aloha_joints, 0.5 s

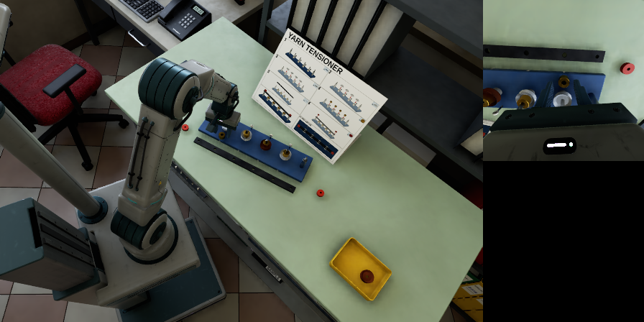R joints -35 26 2 118 -2 36 -6, 410 261 52, 0 0 -100, -70 71 0, 40. Torso joints 511. Base. Camera 145 -299 1040, 25 38 -89, 90 -42 7
[-0.608, 0.453, 0.040, 2.061, -0.031, 0.629, -0.113, 0.36, 0.511, 0.000, 0.000, 0.000]

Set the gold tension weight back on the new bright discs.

[-0.611, 0.480, 0.039, 2.071, -0.034, 0.593, -0.108, 0.36, 0.511, 0.000, 0.000, 0.000]
